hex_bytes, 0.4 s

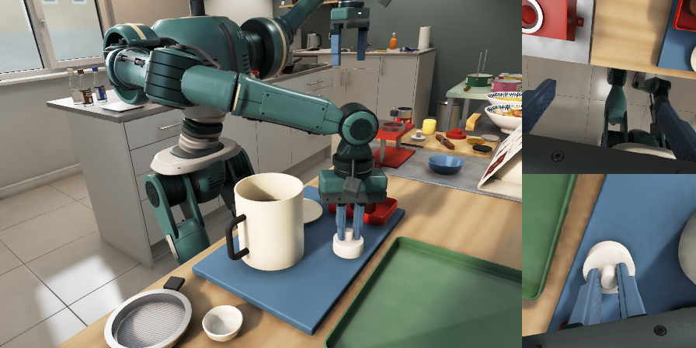R 144 369 564, -1 100 0, -100 -1 1, 17. L 226 97 969, 0 100 0, -70 0 -72, 110. Base. Camera 424, -2 39 92, 100 6 0

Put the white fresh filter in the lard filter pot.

7FE805780800800800EB6800800800800800800000800800800
